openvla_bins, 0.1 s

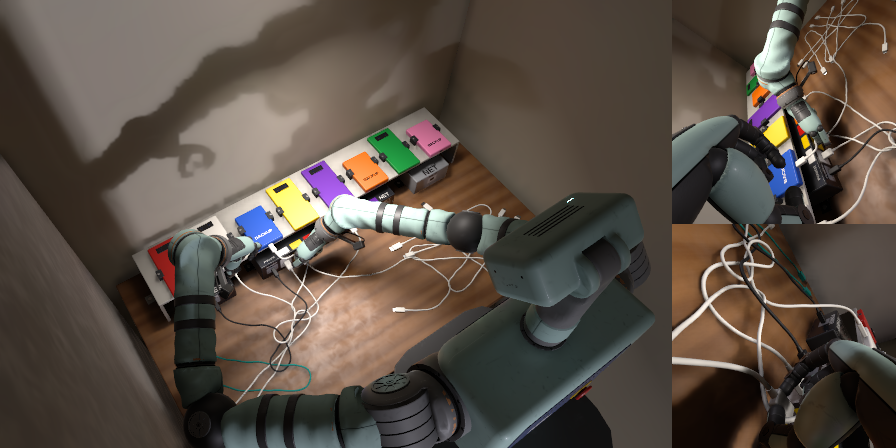R -82 95 1417, -20 41 89, -81 44 -39, 5, tips 15 27 90, 16 51 92, 5 38 53. L -195 86 1166, -9 49 86, -65 62 -43, 12, tips 15 -22 90, 14 -57 92, 5 -36 62. Base. Camera 2074, 2 -54 -84

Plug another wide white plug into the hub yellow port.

127 127 129 128 128 128 0 128 128 128 128 128 128 128 128 128 128 128 128 128 128 128 40 128 128 128 128 128 128 128 128 128 128 128 128
